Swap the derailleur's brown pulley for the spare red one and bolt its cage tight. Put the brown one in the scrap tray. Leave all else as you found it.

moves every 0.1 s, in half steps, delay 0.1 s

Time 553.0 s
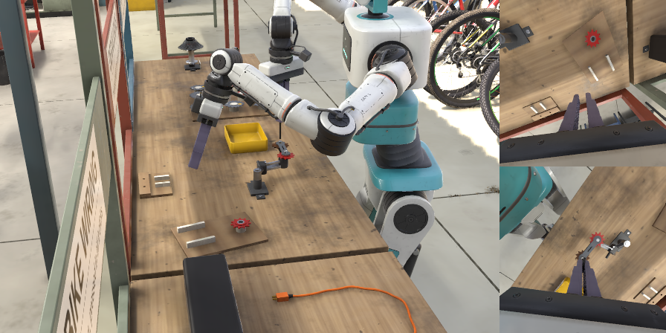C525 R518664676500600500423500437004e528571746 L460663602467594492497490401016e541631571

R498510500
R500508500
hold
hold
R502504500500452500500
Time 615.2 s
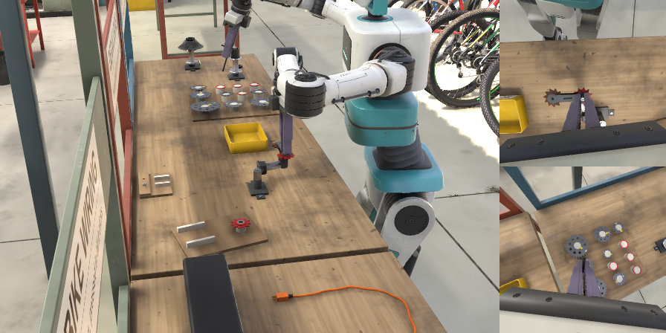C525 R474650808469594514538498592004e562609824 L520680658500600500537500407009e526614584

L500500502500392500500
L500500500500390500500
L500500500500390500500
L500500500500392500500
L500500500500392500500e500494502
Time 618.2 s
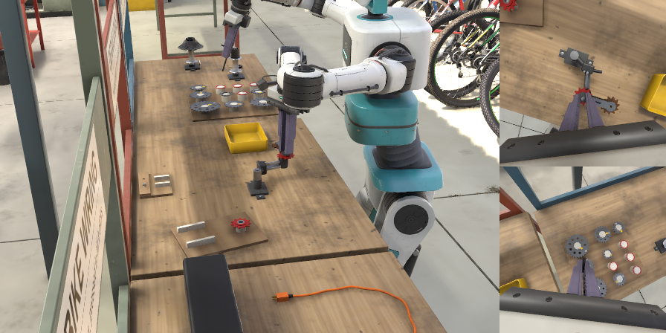C525 R474650808469594514538498592004e562609824 L520680658495600497448500586016e525610585

L500500500498600508500e512498486
L498500500500598508500
L500500500502598507500
L501500502502600507500
L500500502504600507500
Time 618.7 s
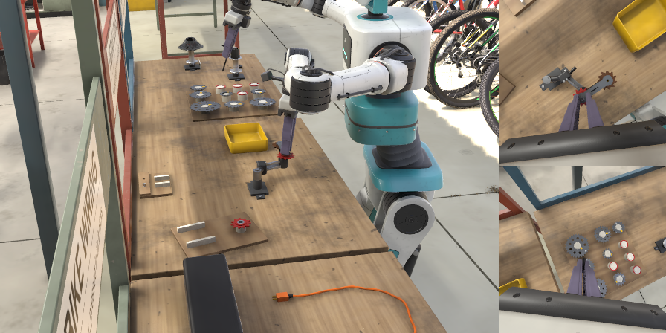C525 R474650808469594514538498592004e562609824 L520680659488599506538499592016e529610581

L500498502504600507500e536502466
L501500502505600505500
L501498502507600504500
L502498500508600502500
L502500500508600500500
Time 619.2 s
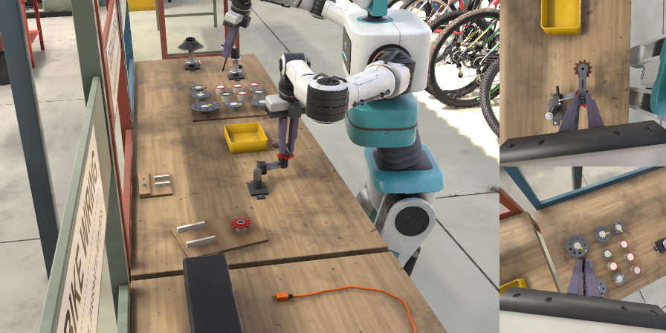C525 R474650808469594514538498592004e562610824 L520680659495598520597500523016e537613572

L502502500508600500500e497506503
L502500500506600500500
L502500499507600498500
L502502499507600496500
L502500499505600495500
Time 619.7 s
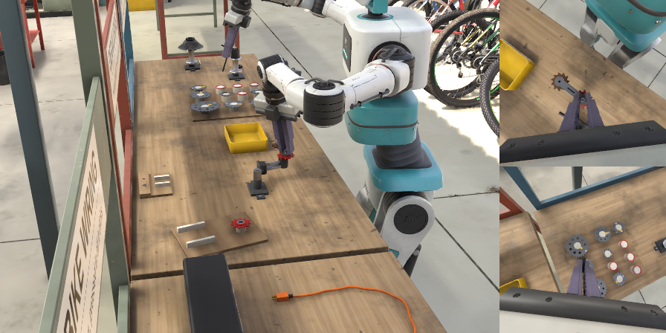C525 R474650808469594515538498592004e562609824 L521680659518596521576500435016e536615574

L503498497503600495500e451500547
L503500497501600494500
L500500498501592494484
L500498500501558496500
hold
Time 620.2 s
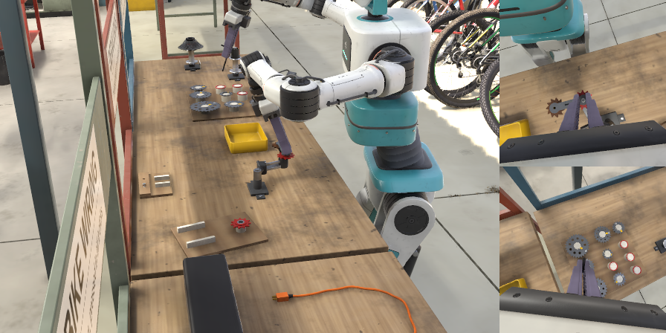C525 R474650808469594514538498592004e562609824 L521680659534594499498500400016e524617587

L500500498500502500500
hold
hold
hold
L500498500
L500494500
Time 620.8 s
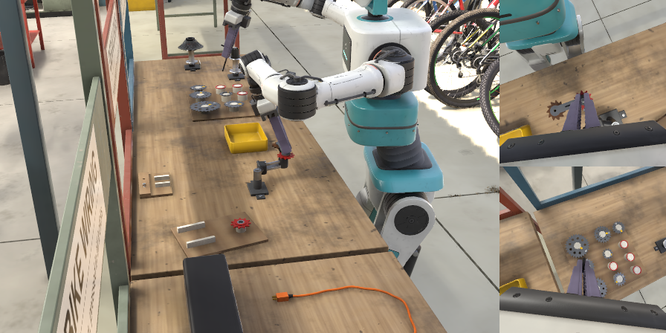C525 R474650808469594514538498592004e562609824 L522680658534594498494500400008e523617589

hold
hold
hold
L498484500
L494468500499496504500
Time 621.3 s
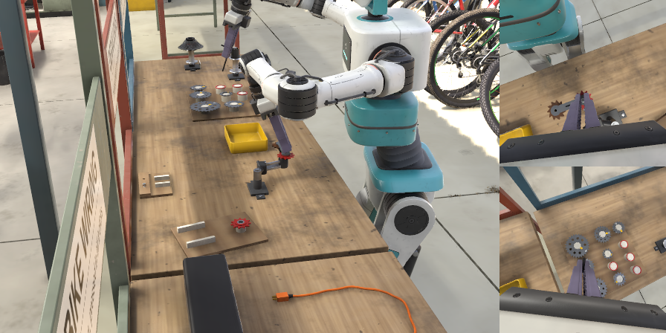C525 R474650808469594514538498592004e562609824 L522679658535594498494500400008e523617589

L471462501498482518500e505464495
L447466499496464530500
L431480497496452538500
L422498497499448543500
L416504497506444543500
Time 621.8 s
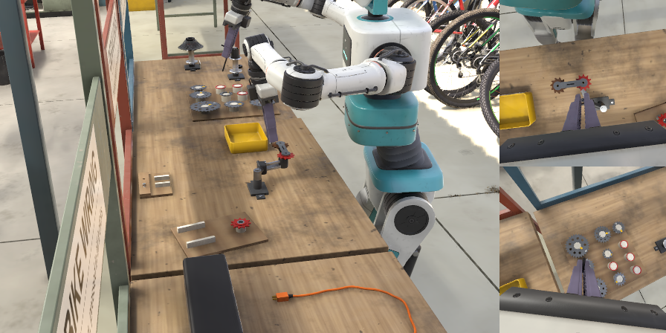C525 R474650808469594514538498592004e562609824 L509671658511599502523500403008e525610586

L414504499512438540500
L406506497515428537500
L400508495519420532500
L398510495521412522500
L401510493526408513500
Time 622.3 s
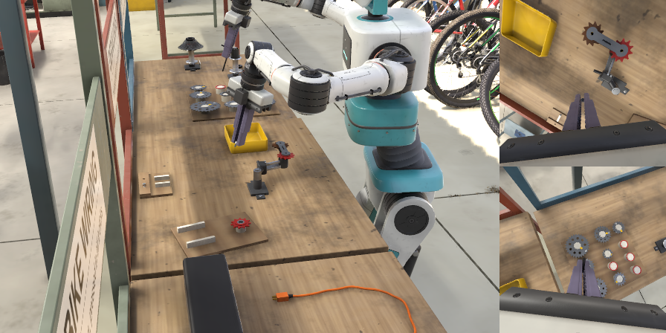C525 R474650808469594514538498592004e562609824 L484673658473596509575526439008e528611581

L405512492528408503500e482510520
L409514493530408497500
L411512494530408495500
L413512494530408495500
L413512494530408495500
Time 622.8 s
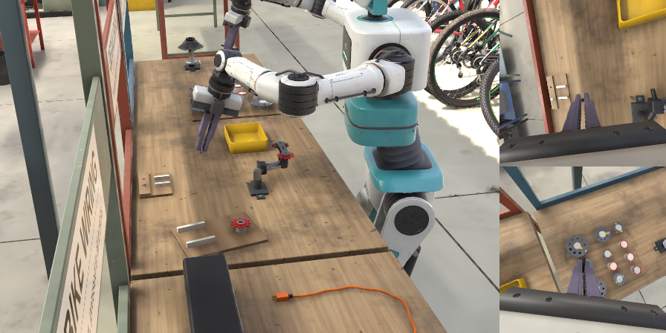C525 R474650808469594515538498592004e562609824 L458676656467594507592530526008e523615588

L415512495532408496500
L415510495532408498500
L417512495530408497500
L426528498528418497500
L439544497523432498500
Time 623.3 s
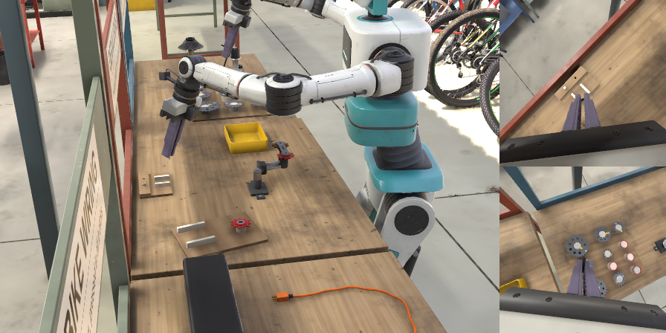C525 R474650808469594515538498592004e562609824 L435679655467594505538509592008e516619602

L466546497515460500500
L487538501506486501500
L500522502
L501508502500500500500
hold
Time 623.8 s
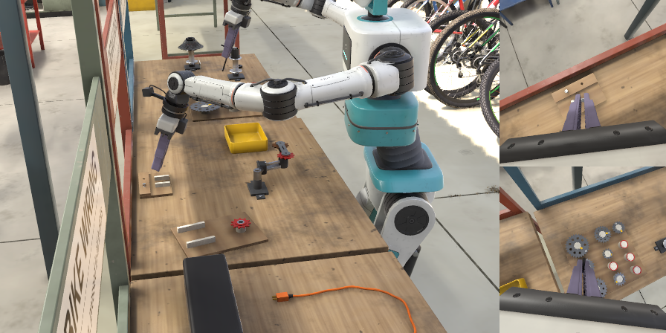C525 R474650808469594514538498592004e562609824 L428689654466594505514500599008e513624609

hold
hold
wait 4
L489502501
L479506503
L464512505
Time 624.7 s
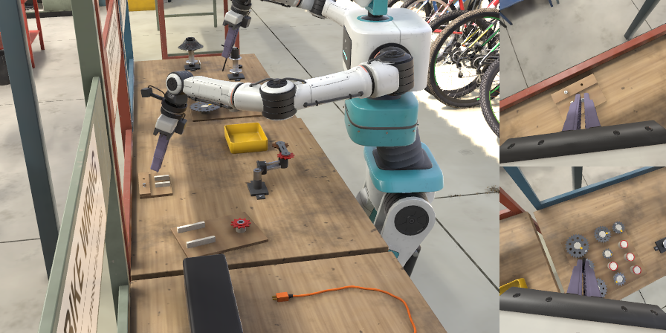C525 R474650808469594515538498592004e562609824 L427689655466594505514500599008e513624610

L451514506
L457512506
L472508503
L485502500
hold
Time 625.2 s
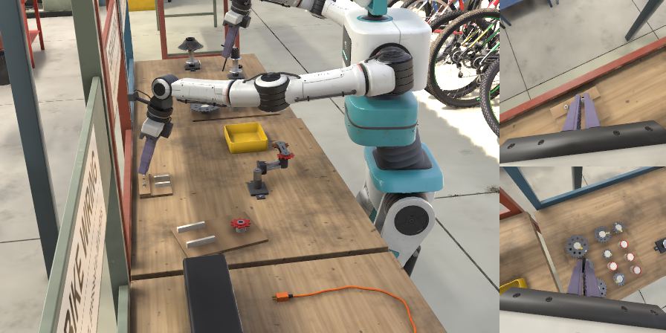C525 R474650808469594515538498592004e562609824 L417692656467594505514500599008e510625625

hold
hold
L500510500
L500518500
L500520500
L500514500
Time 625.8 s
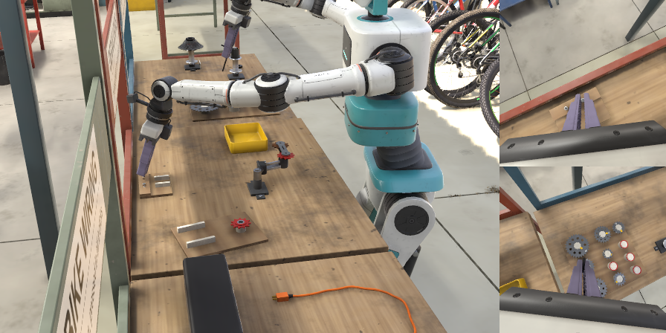C525 R474650808469594514538498592004e562609824 L417694656466594505514500599008e510626627

L500508500
hold
hold
hold
L500502500
L500504500500500500510
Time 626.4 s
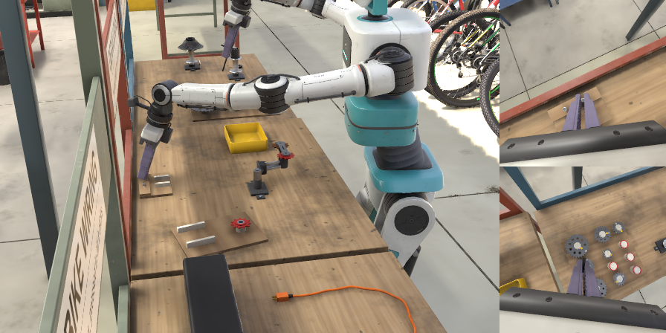C525 R474650808469594514538498592004e562609824 L417696656466594505514500599008e510627627

L500504500500500500509
hold
L500500500
hold
hold
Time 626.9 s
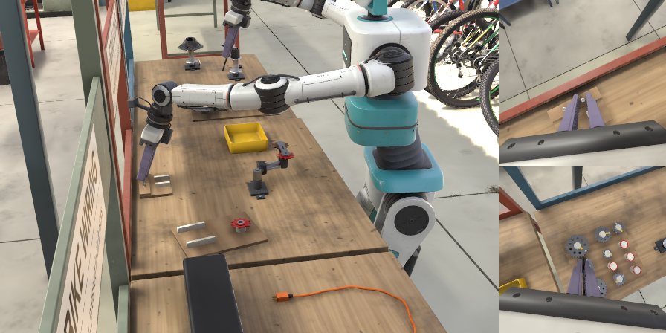C525 R474650808469594514538498592004e562609824 L417697656466594505514500599017e510627627

hold
hold
hold
L500482500
L506466501500502500512
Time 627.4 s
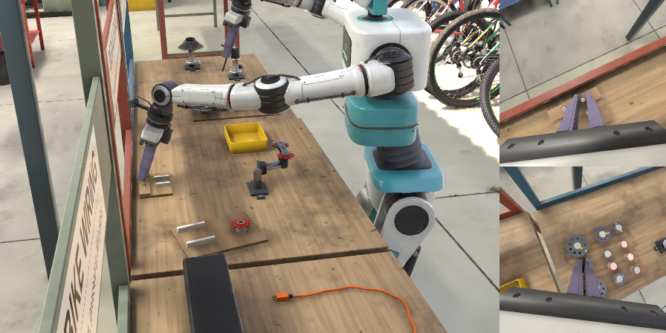C525 R474650808469594514538498592004e562609824 L417696656466594505514500599017e510627627

L528456505496514501500
L550458506491524502500
L568462507489532501500
L588470512487542501500
L604476514485550500500
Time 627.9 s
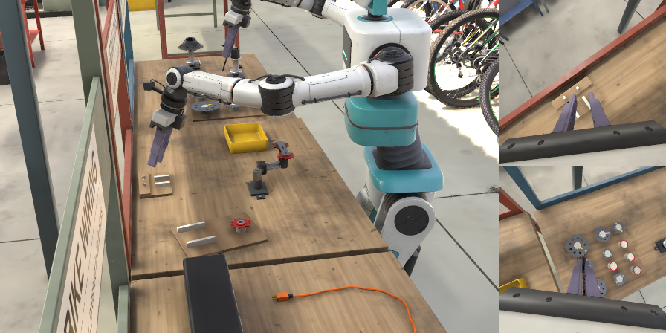C525 R474650808469594514538499592004e562609824 L429685658465594505533507594029e512623612

L614478514484552500500
L619474518485550500500
L623472519487548501500e528474447
L623470519488544499500
L623470519489540495500
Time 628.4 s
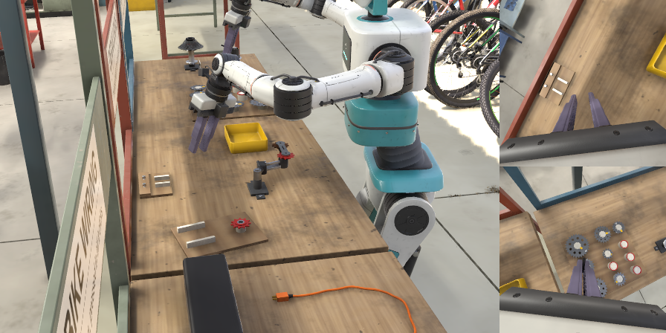C525 R474650808469594514538498592004e562609824 L461678662465593508571520568029e520618592

L624472517489538493500
L626476517487536486500
L628480516486534480500
L630484516486534474500
L630490515486534467500
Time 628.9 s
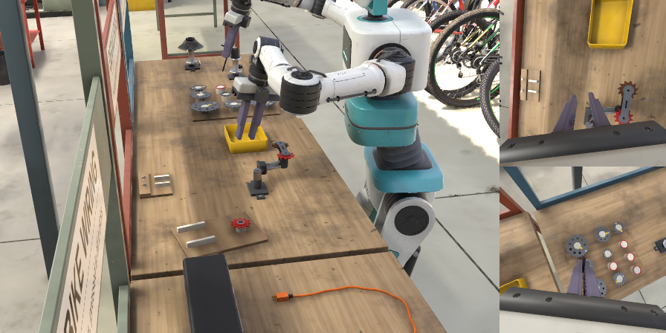C525 R474650808469594514538498592004e562609824 L495671666477597507591518538029e524613587

L618508514486530467500e480490530
L596524512488524472500
L558534507494514482500
L522538502
L504524501
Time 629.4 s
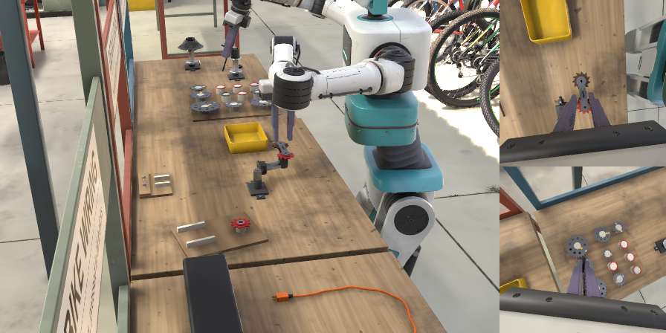C525 R474650808469594514538498592004e562609824 L519676668499600500599501517029e520613593

hold
hold
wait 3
L498500500
hold
hold
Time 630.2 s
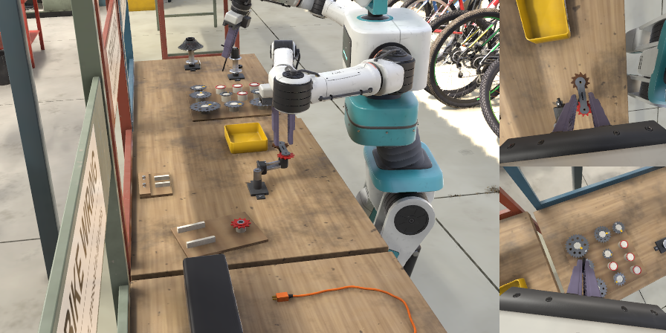C525 R474650808469594514538498592004e562609824 L519678668500600500599500517029e520614593

hold
L500508500
L498516500
L499518498
L500516498
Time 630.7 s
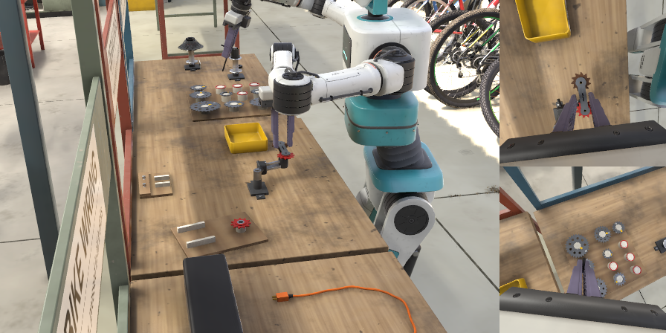C525 R474650808469594514538498592004e562609824 L518680668500600500599500517029e520615593

hold
L500502500
hold
L500500500500500500471
hold
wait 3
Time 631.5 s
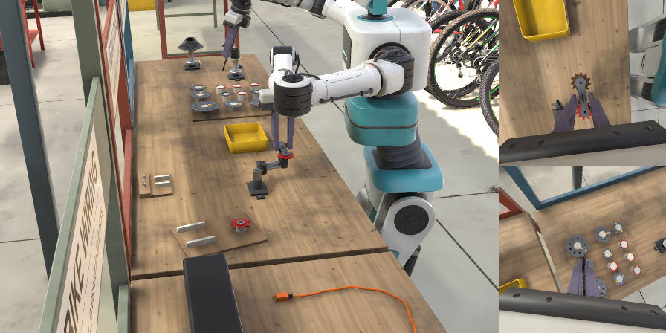C525 R474650808469594514538498592004e562609824 L519682668500600500599500517023e520616592

hold
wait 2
L498484501
L493466504
L469458523
L442460543
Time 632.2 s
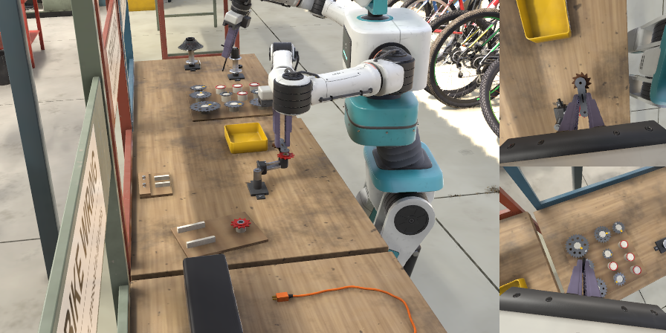C525 R474650808469594515538498592004e562609824 L518678668500600500599500517017e520615593

L419474560
L411496566
L428526554
L452552535
L477564517
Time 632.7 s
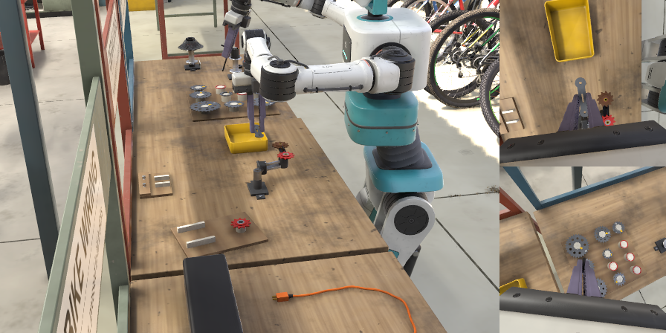C525 R474650808469594515538498592004e562609824 L499675683501600499599499517017e513613609

L493566504
L500564500
L500562498
L500552498
L500538500
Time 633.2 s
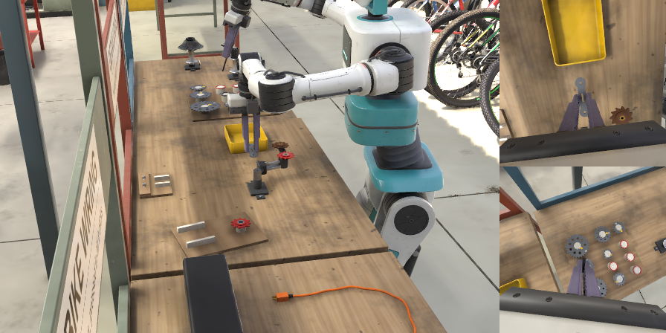C525 R474650808469594514538498592004e562609824 L496692685500600500599500517017e512622612

L500520500
L500506500
hold
hold
hold
L500510498
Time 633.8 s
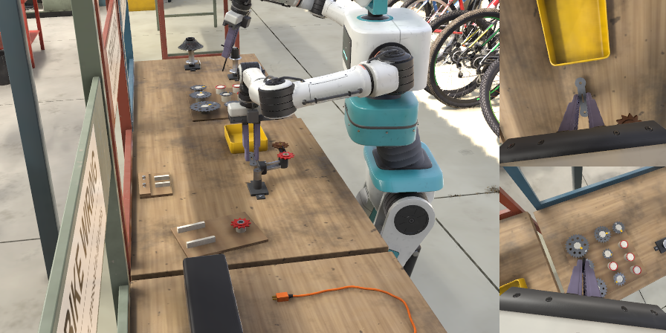C525 R474650808469594514538498592004e562609824 L496697685500600500599500517017e513624611

L502518499
L502520500
L500514500500500500511
L500508500
hold
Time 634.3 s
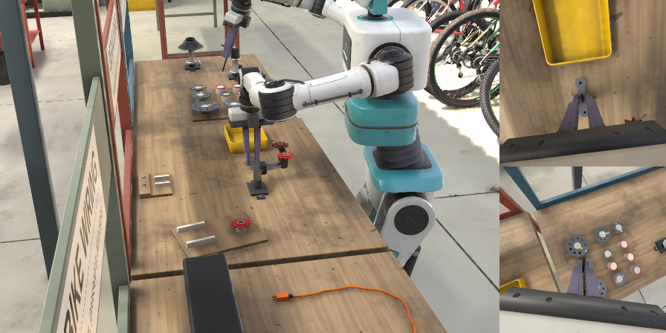C525 R474650808469594514538498592004e562609824 L496701685500600500599500517017e513626612

hold
hold
hold
L500482500
L498462500e496470499
L498430500e496456499
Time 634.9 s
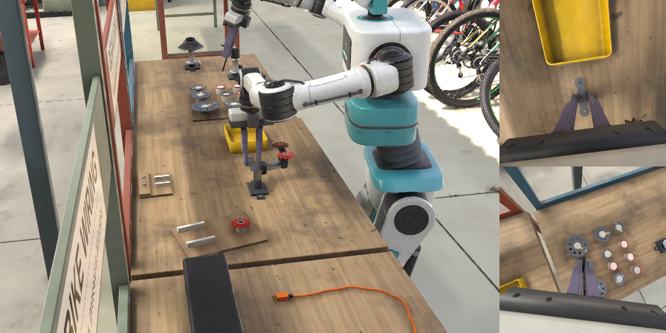C525 R474650808469594514538498592004e562609824 L496700684500600500599500517028e513626611

L502402500500500500536
L511388497504492501500
L529396491511482505500
L556428481524466512500
L581468473535450517500
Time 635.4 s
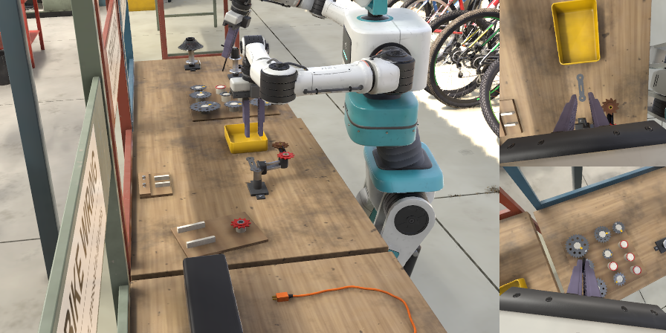C525 R474650808469594514538499592004e562609824 L499675684498600504597501523030e514613607

L582502471535450515500
L568524478531458510500
L542536490520476503500
L517536498
L502524499
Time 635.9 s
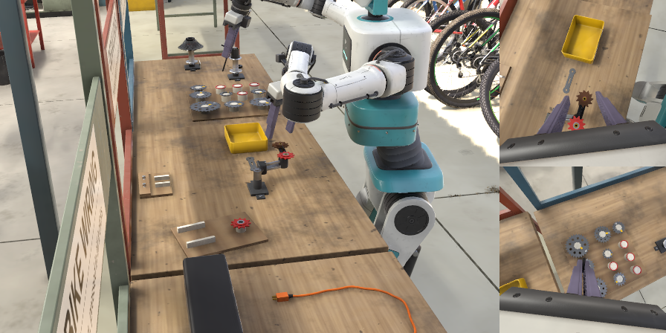C525 R474650808469594514538499592004e562609824 L517675678480594527582501558064e526618584

L500508500500500498500
hold
L500500500500500500500
hold
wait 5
L500514500
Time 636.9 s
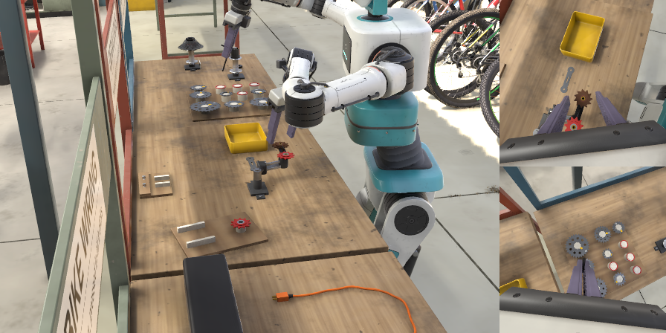C525 R474650808469594514538498592004e562609824 L517678678480594528581500558064e526620584

L500526500
L500528498
L500524498
L500514500
hold
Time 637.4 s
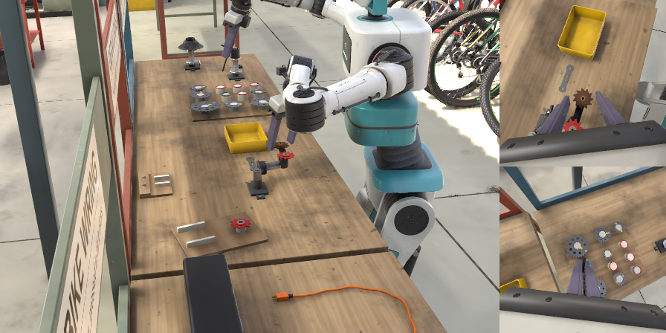C525 R474650808469594514538498592004e562609824 L517683677480594528581500558064e527623584

hold
L502500500500500500460
L500500500500500500460
L500500500500500500460
hold
L500500500500500500460
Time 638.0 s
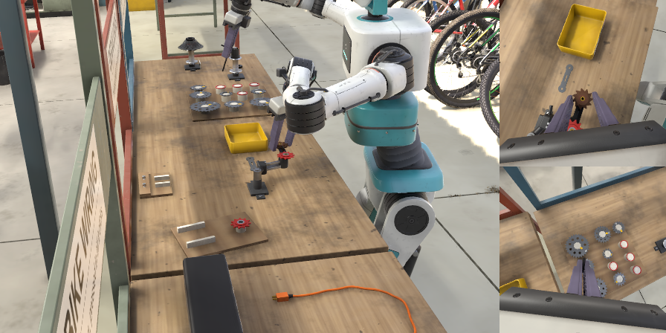C525 R474650808469594514538498592004e562609824 L517684677481594528581500558048e527623584

L500500500500500500490
L500500500500500500490
L500500500500500500490
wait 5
L500480500
L497460505498500500500
L480446528492500500500e461456548
L461444556485500500500
L447464586484498500500
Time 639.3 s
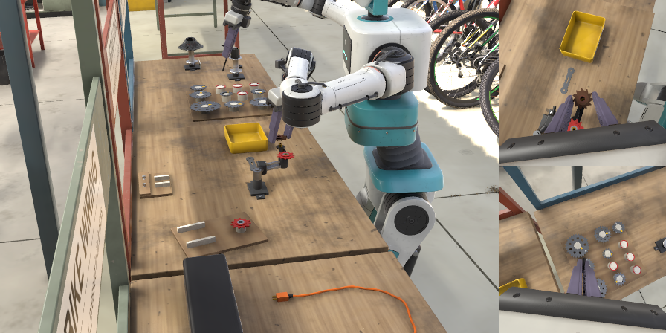C525 R474650808469594515538498592004e562609824 L515677680480595526581501558048e523618588

L438488604488492499500
L433500611496486499500
L432504613503480497500
L436514607507478496500
L443530595507478496500
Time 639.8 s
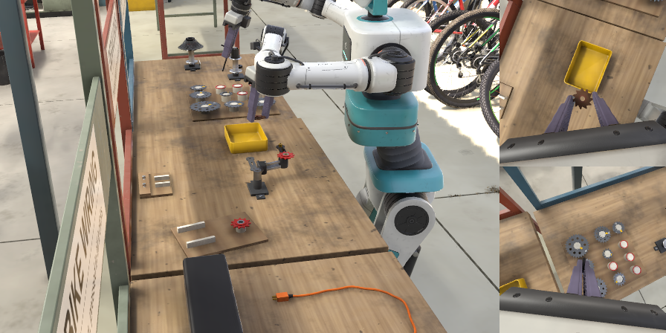C525 R474650808469594515538498592004e562609824 L499672707482597515575504565048e510613622

L462550559504486499500
L484564523504494501500
L495562503
L498546500
L500526500
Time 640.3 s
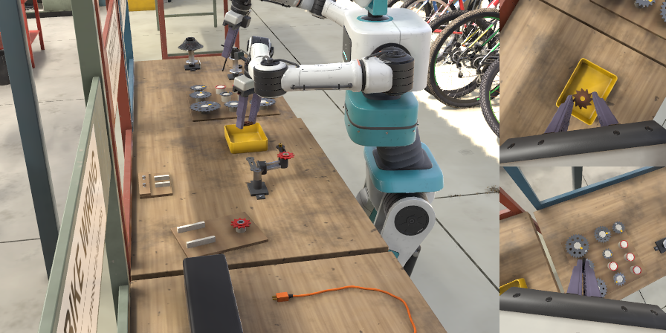C525 R474650808469594514538498592004e562609824 L491685721483597516568500573048e509620635

hold
hold
hold
L503512497
L506526493
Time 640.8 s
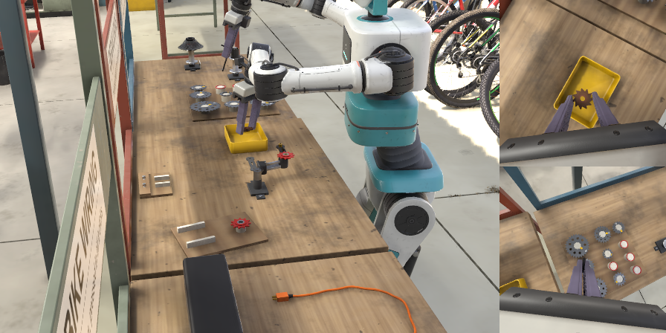C525 R474650808469594514538498592004e562609824 L491688721482597517568500573048e510622635

L503534495
L500534498
L500532500
L500526500
L500520500
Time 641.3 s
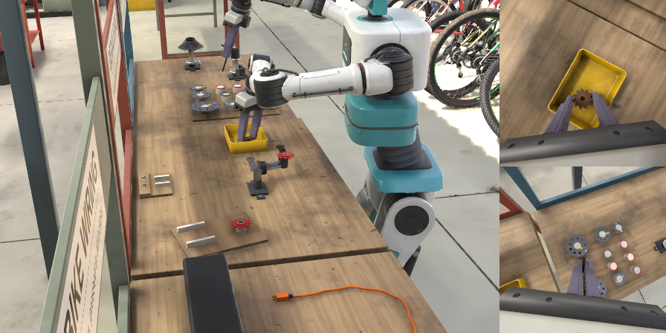C525 R474650808469594514538498592004e562609824 L492697720482597516568500573048e510626634

L500512500500500500511
L500506500
hold
hold
hold
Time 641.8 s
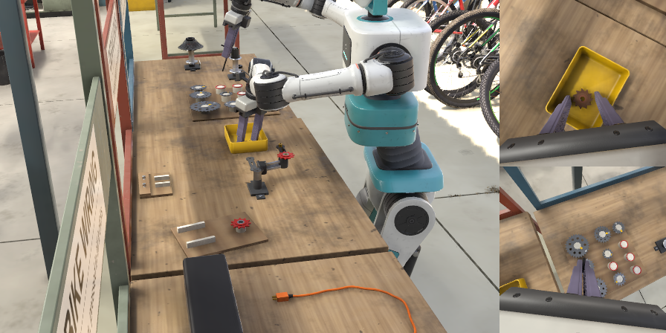C525 R474650808469594514538498592004e562609824 L492700720482597516568500573059e510628635

hold
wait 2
L500482500
L500460498500500500506
L499430487500498502500
L497412470500496502500
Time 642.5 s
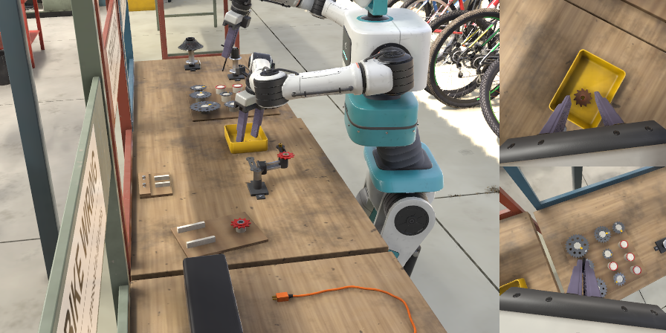C525 R474650808469594514538498592004e562609824 L492693720482597516568500573060e510626634

L498426434501492504500
L497452398500490506500
L495466381500488508500
L496470377500486508500e529480386
L497474375500482506500e541478389
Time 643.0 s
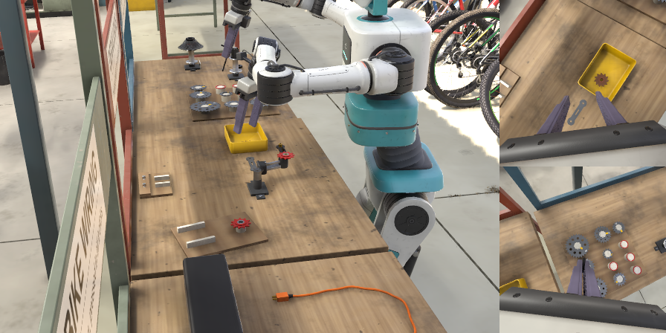C525 R474650808469594514538499592004e562609824 L491677696475595516561503579065e511617614

L497478373499480504500
L499486374500476502500
L497486373500472502500
L498494370498468501500
L498498371498466500500
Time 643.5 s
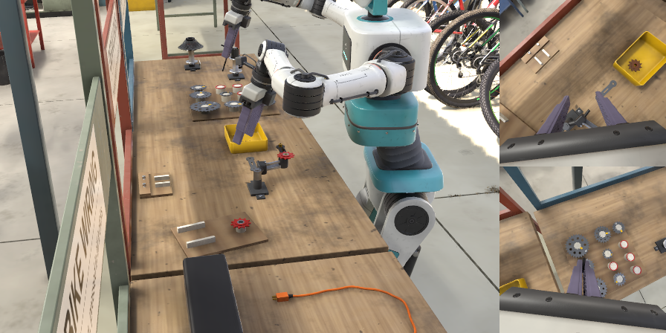C525 R474650808469594514538499592004e562609824 L490672662468594510542505591065e526614585

L500502372500462500500
L500504372500460500500e585498435
L500508372500460500500
L499512374500460500500
L500516372502458499500
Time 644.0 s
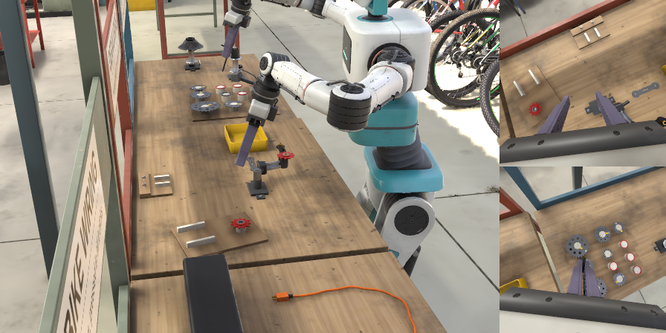C525 R474650808469594514538499592004e562609824 L489673627466594499507504600065e548615565

L499518374502456499500
L499520374502454500500
L500524376501456502500
L501536391501462502500
L501548414501470502500
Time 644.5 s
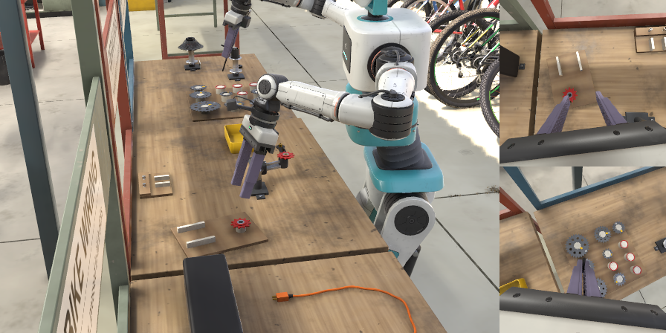C525 R474650808469594514538499592004e562609824 L489679592469594488466501594065e569617557

L500548451500482502500
L500540484
L500522500
L500506502
L500500502500500500500
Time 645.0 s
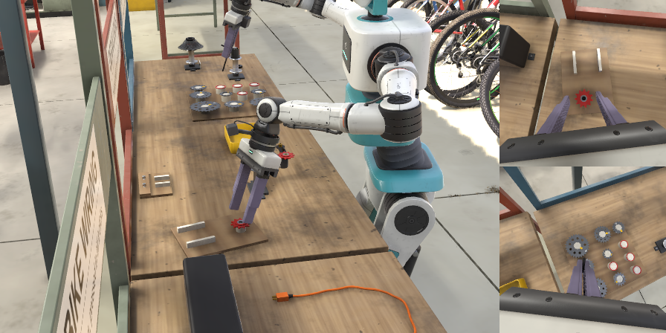C525 R474650808469594514538498592004e562609824 L488689583469594485456500590065e574618556

L500500500
L500502500
L500516502
L501528504
L500530502
L500526500
